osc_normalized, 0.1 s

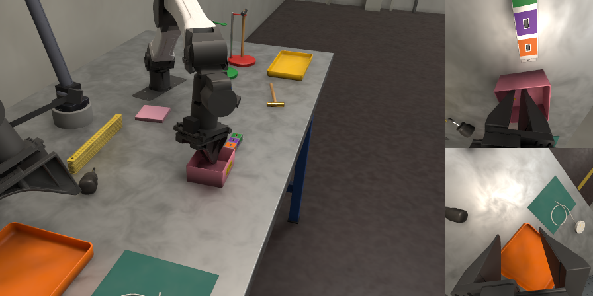R 340 -320 918, 44 16 -89, 85 -40 34, 75. L 422 5 819, -2 -15 -99, 99 -16 0, 12. Camera 839 -708 1340, -41 75 -51, 87 49 2

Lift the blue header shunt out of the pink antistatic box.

[0.000, 0.000, 0.000, 0.000, 0.000, 0.000, -1.00, 0.001, -0.001, -0.007, 0.000, 0.000, 0.000, 0.67]
